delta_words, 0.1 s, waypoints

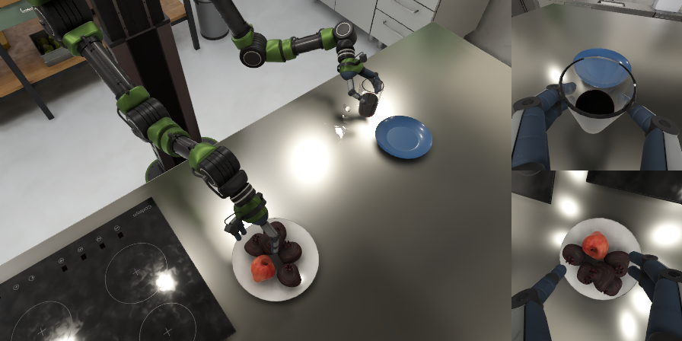R -47 917 397, 8 95 -29, -83 23 52, 89, tips 0 -54 146, 12 53 147, -12 53 147. L 350 978 963, 58 48 -66, -75 0 -66, 59, tips 0 37 145, 12 -38 146, -12 -40 146. Camera 1060, -5 83 56, 100 5 0

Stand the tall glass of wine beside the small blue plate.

R right 0 ccw 1 open 1t500499500i500500500m500500500 L left 1 tipaway 0 close 15t500479495i500519497m500520497
